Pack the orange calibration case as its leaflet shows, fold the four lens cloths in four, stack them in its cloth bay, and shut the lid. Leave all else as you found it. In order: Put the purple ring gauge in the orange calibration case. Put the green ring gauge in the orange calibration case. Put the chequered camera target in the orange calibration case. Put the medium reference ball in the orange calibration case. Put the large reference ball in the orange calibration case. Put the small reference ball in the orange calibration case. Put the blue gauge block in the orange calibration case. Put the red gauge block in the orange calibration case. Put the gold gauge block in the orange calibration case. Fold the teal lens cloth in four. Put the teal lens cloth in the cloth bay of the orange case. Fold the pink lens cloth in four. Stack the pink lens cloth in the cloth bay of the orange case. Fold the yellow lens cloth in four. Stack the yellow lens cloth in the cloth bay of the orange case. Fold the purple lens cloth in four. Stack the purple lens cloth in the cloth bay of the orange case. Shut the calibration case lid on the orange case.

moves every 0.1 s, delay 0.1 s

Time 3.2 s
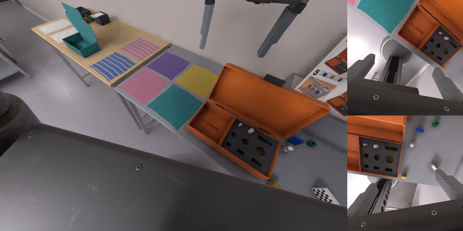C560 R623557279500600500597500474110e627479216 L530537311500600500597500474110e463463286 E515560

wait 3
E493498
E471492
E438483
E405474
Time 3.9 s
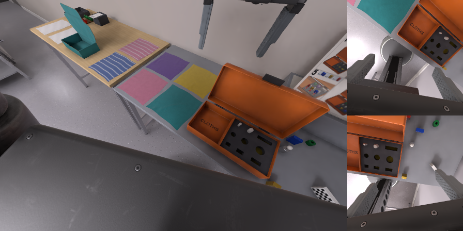C560 R622557283500600500597500477110e628479219 L528537312500600500597500477110e462463285 E513560

E381468
E373466
E383469
E410476
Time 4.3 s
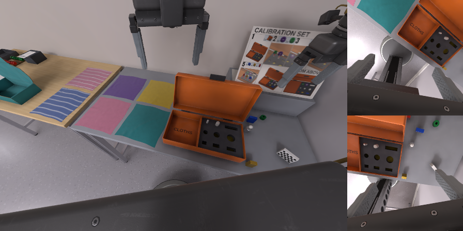C553 R589559328500600500598500520110e621481273 L492539315500600500598500520110e443465262 E488553

hold
hold
hold
hold
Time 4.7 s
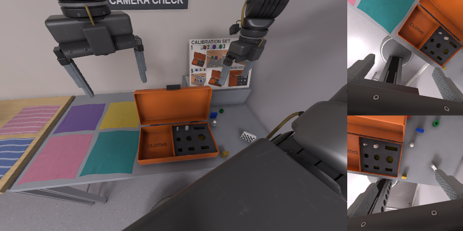C548 R556561350500600500587500549110e603483307 L467541308500600500587500549110e436467243 E471548

hold
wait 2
R500499500 L500499500
R500494500e500495500 L500494500e500495500
R500487500e500487500 L500487500e500487500
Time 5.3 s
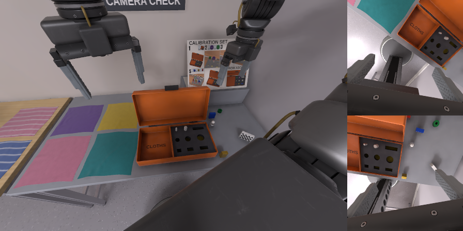C548 R555561350500600500587500550110e602483308 L466541307500600500587500550110e436467242 E470548

R500478499e500479499 L500478499e500479499
R500472499e499474498 L500472499e502476498
R499472499e499474498 L500472499e502476498
R499474500e499475499 L499474500e501476499
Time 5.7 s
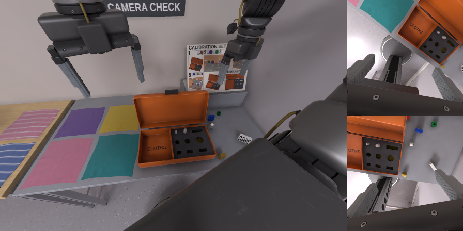C548 R555559350500600500587500550110e602482307 L466539307500600500587500550110e437467241 E470548

R500477500e500477500 L499477500e500476500
R500478501e500477501 L500478500e499477500
R500478500e500477501 L500478500e499477500
R500476500e500477500 L500477500e500477500
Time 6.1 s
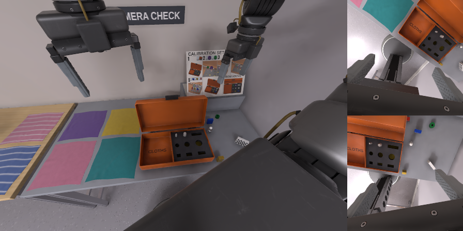C548 R555560350500600500587500550110e602483307 L466540307500600500587500550110e437468241 E470548

R500479499e501478501 L500479499e499478501
R500486499e502483503 L500486499e497482503
Le497490502
hold
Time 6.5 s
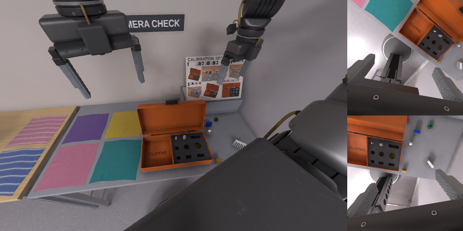C548 R555561350500600500587500550110e602484308 L466541307500600500587500550110e437468242 E470548

hold
hold
hold
hold
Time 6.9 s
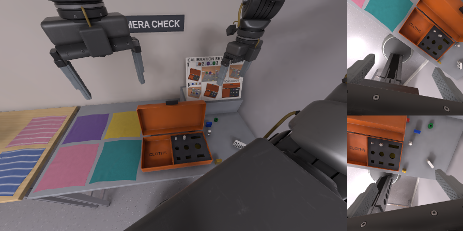C548 R555561350500600500587500550110e602483308 L466541307500600500587500550110e436467242 E470548

B505500509
B515500524
R497500503 L497501502 B525501542
R493501506 B533502556
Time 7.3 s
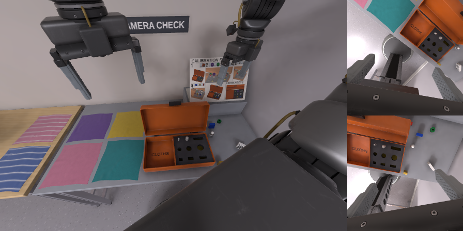C548 R555561350499600501587500550110e603483307 L466541307499600501587500550110e436467244 E470548

B537502564
L494501503 B538502563
B535502557
B528501546
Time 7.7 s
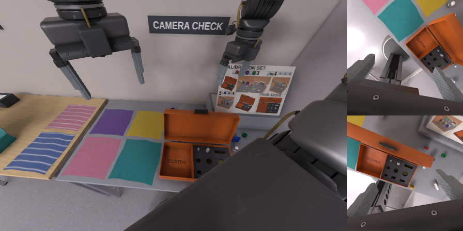C548 R555561350500600499587500550110e606483303 L466542307500600499587500550110e439467240 E470548

R504498494 B518501529
hold
R506499496 L505498497 B504500493
B509500479
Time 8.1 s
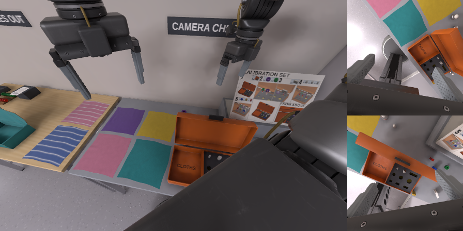C548 R555561350500600500587500550110e603483307 L466541307500600500587500550110e437467241 E470548

B516500466
L499502504 B522499455
R497502506 B527499444
R499501503 L499501504 B532498436
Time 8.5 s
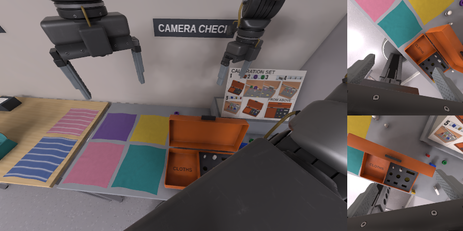C548 R555561350500600500587500550110e603483308 L466541307500600500587500550110e437467242 E470548

B535498429
B536498424
R503500499 B537497422
B539497420
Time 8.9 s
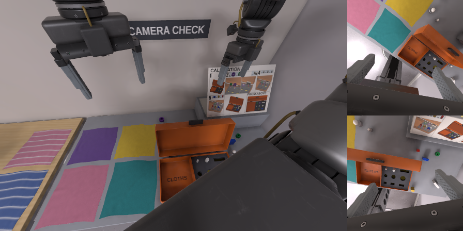C548 R555561350500600500587500550110e603483308 L466541307500600500587500550110e436467242 E470548

R500500500 B539497423
B537498427
B533498432
B530498438
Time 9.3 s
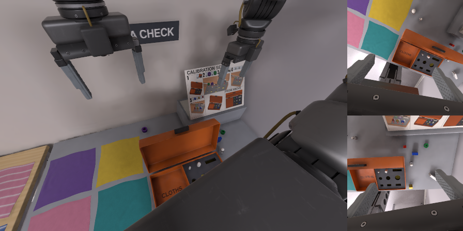C548 R555561350500600500587500550110e602483308 L467541307500600500587500550110e438467238 E470548

B525498448
R501499498 B519499462
B514499474
R497499498 L497500497 B508500486
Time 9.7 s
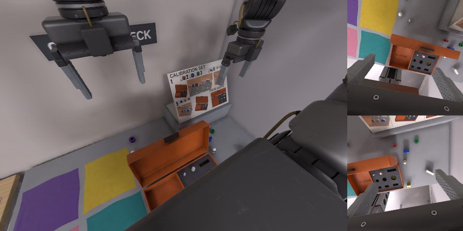C548 R555561350500600500587500550110e602483307 L466541307500600500587500550110e436467240 E470548

R496499499
hold
hold
hold
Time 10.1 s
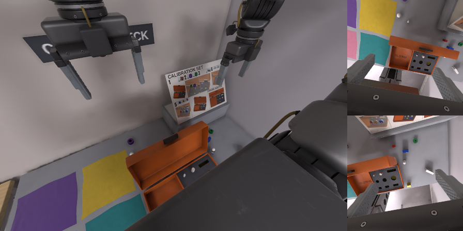C548 R555561350500600500587500550110e603483308 L466541307500600500587500550110e437467242 E470548

hold
hold
hold
hold
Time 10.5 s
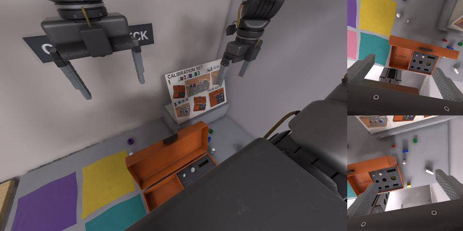C548 R555561350500600500587500550110e602483308 L466541307500600500587500550110e436467242 E470548

hold
hold
hold
B496500500
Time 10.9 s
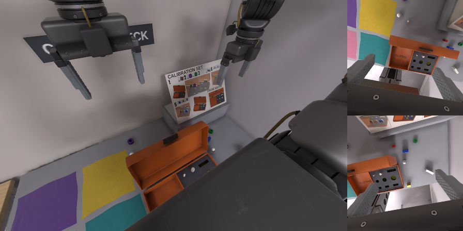C548 R555561350500600500587500550110e602483308 L466541307500600500587500550110e436467242 E470548

B484500500
B470500500
B465500501
B471500501
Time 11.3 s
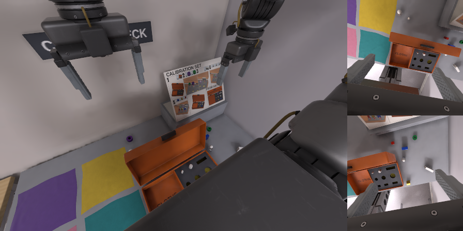C548 R555562350500600499587500550110e602483307 L466542307500600499587500550110e436467242 E470548

B486500499
B496500490
B498500477
R496504510 L495504511 B495500461
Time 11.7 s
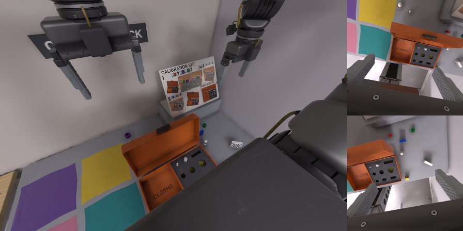C548 R555561351500600501587500550110e601483310 L466541307500600501587500550110e436467243 E470548

B493500447
R509497490 B491501435
L509496490 B489501429
B489501428
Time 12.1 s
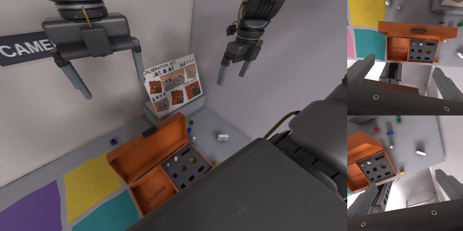C548 R555561350500600500587500550110e599483311 L466541307500600500587500550110e435467241 E470548

B490501430
R494500504 B491501434
B492501442
B494500454
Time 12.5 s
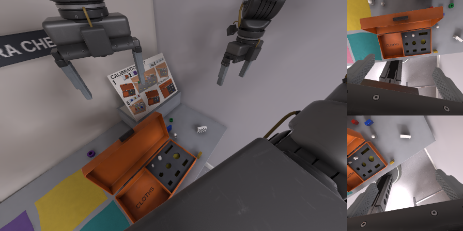C548 R555561350500600500587500550110e601483309 L467541307500600500587500550110e437467240 E470548

R502499498 B496500468
R499500499 B497500484
R495500502 L495501501
hold
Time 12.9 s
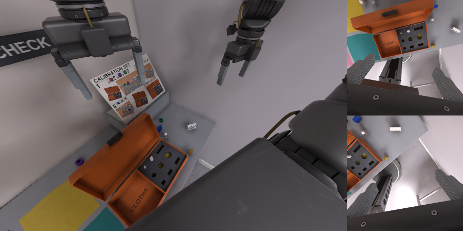C548 R555561350499600500587500550110e601483308 L466541307499600500587500550110e435467243 E470548

hold
hold
hold
L495503497500496500500
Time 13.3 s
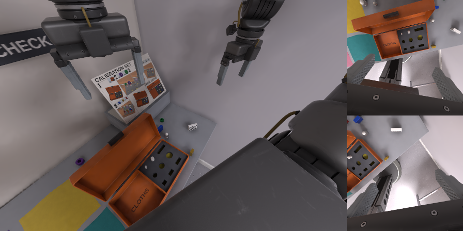C548 R555561350500600500587500550110e603483308 L466541307500600500587500550110e437467242 E470548

L484509496500492500496
L469516495500487500500
L460521494500484500493
L457523492500481500500
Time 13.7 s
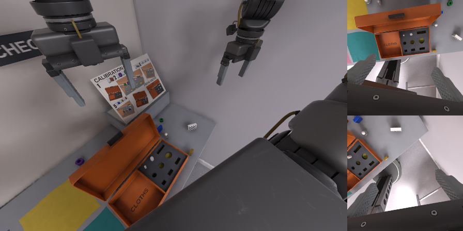C548 R555561350500600500587500550110e602483308 L459545306500600500580500560103e431467242 E470548

L460524492500481500500
L462524493500481500500
L462525494500481501495
L461525495500480501500
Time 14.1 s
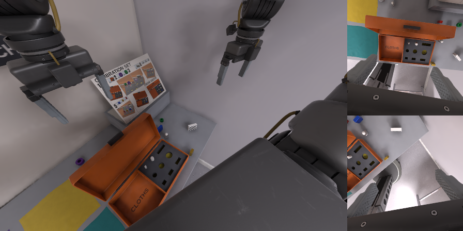C548 R555561350500600500587500550110e602483308 L443555303500600500562500578098e417470242 E470548

L461526496500480500497
L461527496500481500500e467515503
L462527496500481500500
L463527497500481500500
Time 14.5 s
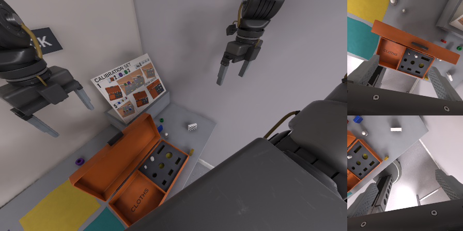C548 R555561350500600500587500550110e602483308 L428565302500600500540500592095e405475243 E470548

L464528498500481500495e466523505
L464528498500481501500e467525506
L464529499500481501496e469524505
L464530500500481501500e469526505
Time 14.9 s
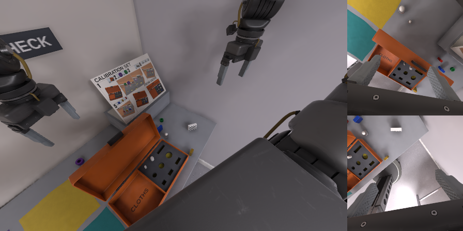C548 R555561350500600500587500550110e602483308 L412578301500600500511500599086e389485245 E470548

L465530500500481500497e470528504
L465530500500481500500e468532502
L463530500500480500496e469533501
L463531500500481500500e472533501
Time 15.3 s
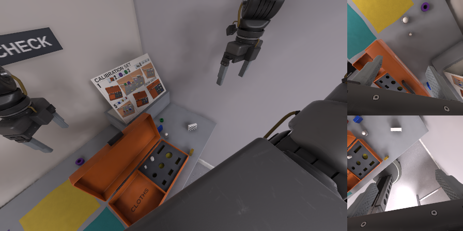C548 R555561350500600500587500550110e602483308 L400588301500600500489500599079e380494246 E470548

L463533501500481501496e473536501
L465534501500481501500
L468534503500481501496
L470535505500480500500
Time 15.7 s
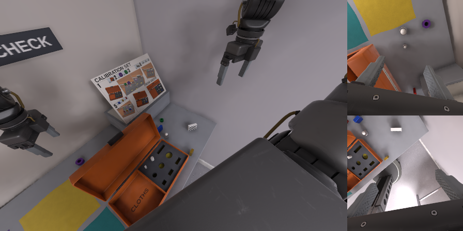C548 R555561350500600500587500550110e603483308 L386601302500600499464501593071e370507246 E470548

L473536507501481500500
L476538509501483500500e487537507
L478540510500485501495e490539511
L479544511500486501500e494537513
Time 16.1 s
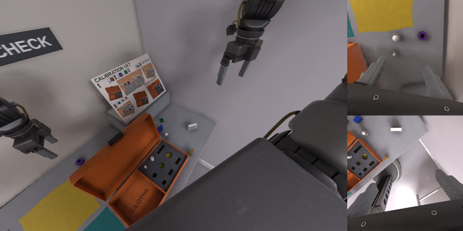C548 R555561350500600500587500550110e602483308 L376615305501600500442501581066e365519249 E470548

L480545512501488501500
L482546511501489500500
L484546511501489500496
L485548510500489500500e501542513
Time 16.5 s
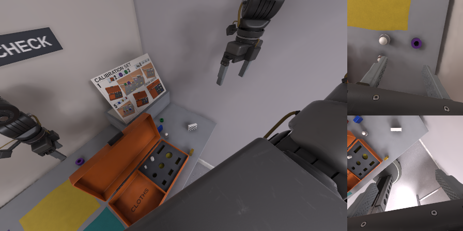C548 R555561350500600500587500550110e602483308 L368633309500600499429501571062e363533254 E470548

L486547509500490500500e501541511
L487545508500491500500e503538511
L489539507501492501500
L493531506501494501500
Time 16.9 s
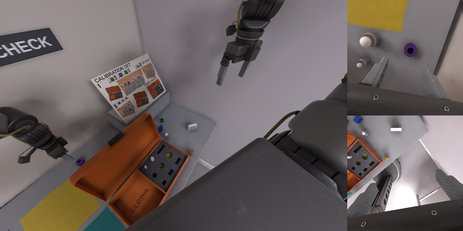C548 R555561350500600500587500550110e603483308 L363651312501600499420501560062e365549259 E470548

L495520504501496501497
L498511502501498500497
L499504501500499500497
hold
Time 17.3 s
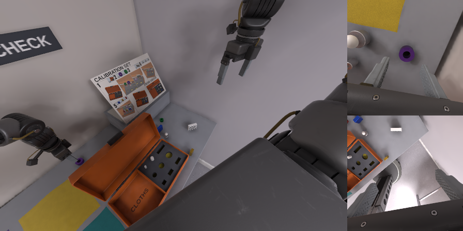C548 R555560350500600500587500550110e602483307 L361658314500600500417500556059e366556261 E470548

hold
hold
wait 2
L500504500
L499510501
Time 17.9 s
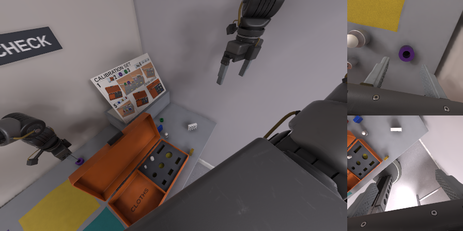C548 R555560350500600500587500550110e602483308 L361658314500600499417500556059e366556262 E470548

L498517501501500500500
L498522502
L498524501
L500525500
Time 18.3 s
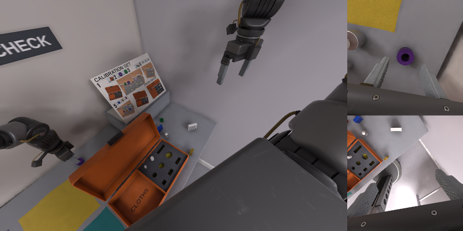C548 R555561350500600500587500550110e602483307 L360665314500600500417500556059e367560262 E470548

L500523500
L500521500
L500516500
L500510500
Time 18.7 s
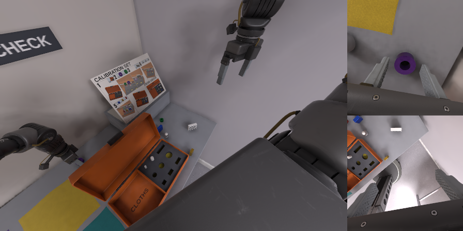C548 R555560350500600500587500550110e602483307 L360673314500600500417500556059e370567264 E470548

L500505500
L500502500
hold
hold
L500500500500500500460
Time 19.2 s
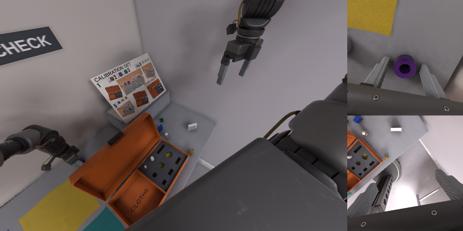C548 R555560350500600500587500550110e602483308 L360675314500600500417500556059e371569265 E470548

L500500500500500500460
L500500500500500500460
L500499500500500500460
L500499500500500500461
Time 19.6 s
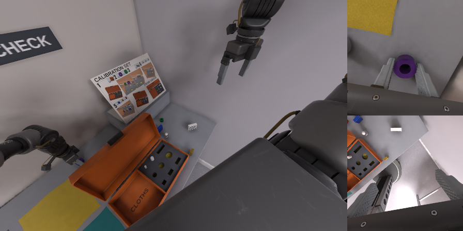C548 R555560350500600500587500550110e602483308 L360675314500600500417500556039e371569265 E470548

hold
hold
L500500500
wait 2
L500491500
L501480499500501500500
L501465499
L503457497500502500500
